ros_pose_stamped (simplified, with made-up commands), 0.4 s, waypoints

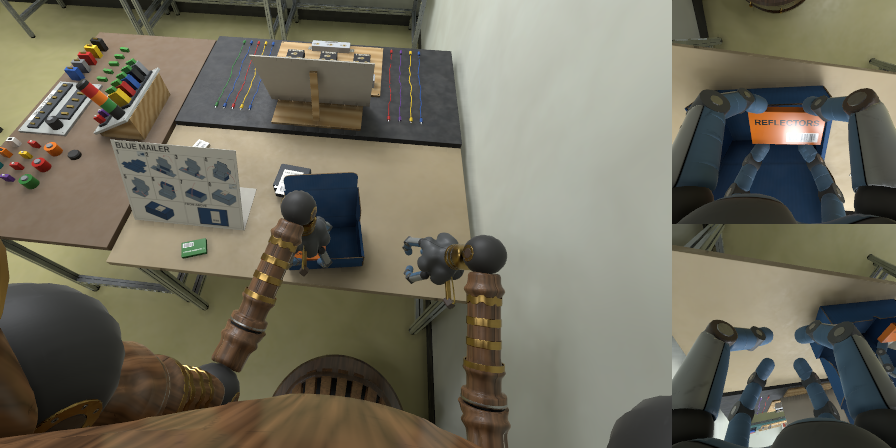R 497 -166 176, 31 28 -91, 47 78 40, 48, tips 0 -33 178, 33 0 179, 0 34 179, -34 0 179. L 498 155 130, 9 -1 -100, -81 58 -8, 73, tips 0 47 177, 45 2 177, -2 -46 178, -47 -3 178. Base. Camera 99 10 1020, 49 8 -87, 16 -99 0
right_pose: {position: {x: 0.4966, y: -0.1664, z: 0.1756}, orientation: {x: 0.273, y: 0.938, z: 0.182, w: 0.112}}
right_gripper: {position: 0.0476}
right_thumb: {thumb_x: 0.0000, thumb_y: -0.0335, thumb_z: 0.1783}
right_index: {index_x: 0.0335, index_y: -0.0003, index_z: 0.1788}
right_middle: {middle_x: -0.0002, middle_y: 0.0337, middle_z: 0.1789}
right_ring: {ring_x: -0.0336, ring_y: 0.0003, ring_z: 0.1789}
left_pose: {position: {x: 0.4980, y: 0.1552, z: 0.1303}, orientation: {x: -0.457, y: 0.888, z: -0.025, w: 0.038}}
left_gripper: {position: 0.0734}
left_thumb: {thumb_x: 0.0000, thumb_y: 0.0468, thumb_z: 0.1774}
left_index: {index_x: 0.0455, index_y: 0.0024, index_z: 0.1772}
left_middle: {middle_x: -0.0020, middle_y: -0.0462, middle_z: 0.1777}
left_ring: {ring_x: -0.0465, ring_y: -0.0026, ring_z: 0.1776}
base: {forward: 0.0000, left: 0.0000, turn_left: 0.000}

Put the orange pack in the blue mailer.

right_pose: {position: {x: 0.4971, y: -0.1669, z: 0.1751}, orientation: {x: 0.273, y: 0.938, z: 0.183, w: 0.111}}
right_gripper: {position: 0.0475}
right_thumb: {thumb_x: 0.0000, thumb_y: -0.0340, thumb_z: 0.1784}
right_index: {index_x: 0.0333, index_y: -0.0005, index_z: 0.1788}
right_middle: {middle_x: 0.0005, middle_y: 0.0342, middle_z: 0.1789}
right_ring: {ring_x: -0.0340, ring_y: 0.0010, ring_z: 0.1789}
left_pose: {position: {x: 0.5665, y: 0.1278, z: 0.1030}, orientation: {x: -0.482, y: 0.876, z: -0.001, w: 0.002}}
left_gripper: {position: 0.0583}
left_thumb: {thumb_x: 0.0000, thumb_y: 0.0385, thumb_z: 0.1747}
left_index: {index_x: 0.0353, index_y: -0.0092, index_z: 0.1738}
left_middle: {middle_x: 0.0089, middle_y: -0.0347, middle_z: 0.1741}
left_ring: {ring_x: -0.0346, ring_y: 0.0091, ring_z: 0.1736}
